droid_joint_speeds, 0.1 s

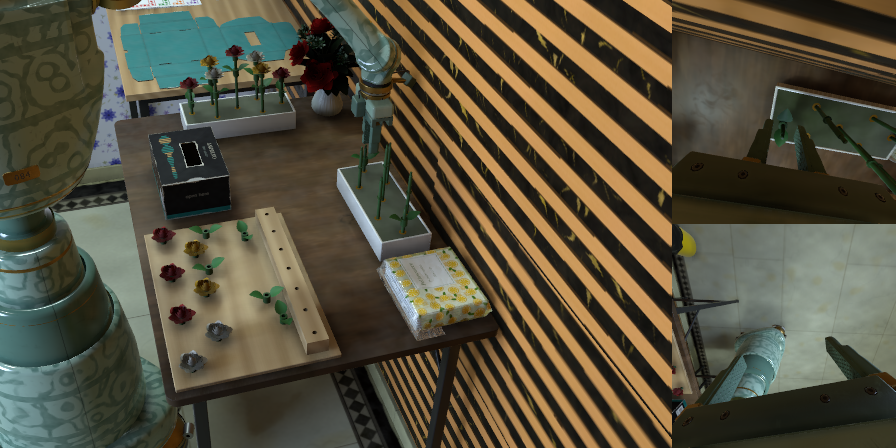R joints 63 67 -62 125 120 -118 95, 368 -298 283, 0 0 -100, 0 -100 0, 110. L joints 78 95 -122 69 129 -56 52, 200 702 122, 0 -1 -100, 96 -28 0, 30. Torso joints 401. Base. Camera 1339 -184 1040, -64 45 -62, 55 83 4

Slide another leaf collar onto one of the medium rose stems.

[0.00, 0.00, 0.00, 0.00, 0.00, 0.00, 0.00, 0.00, 0.00, 0.43, 0.43, 0.82, -0.63, -0.28, 0.21, 0.72, 0.000, 0.000, 0.000, 0.00]
